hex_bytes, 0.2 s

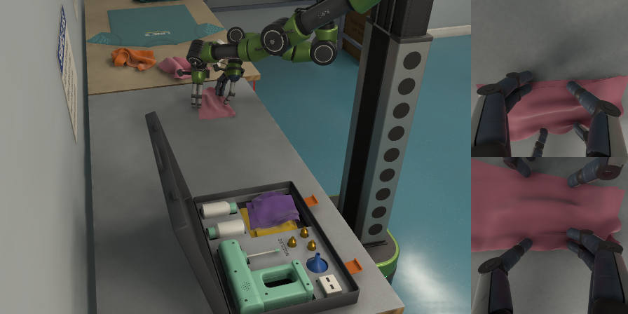R -50 863 1726, -35 94 -5, -36 -9 93, 54, tips 0 -36 146, 12 35 147, -12 35 147. L -152 866 1699, -9 100 -2, 4 3 100, 54, tips 0 36 146, 12 -35 147, -12 -35 147. Base. Camera 884, 0 56 83, 100 0 0

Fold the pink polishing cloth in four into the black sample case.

7F37FE81780080080092B8008008008008008008008008007FB7FD80280080080091D800800800800800800800800800800800800
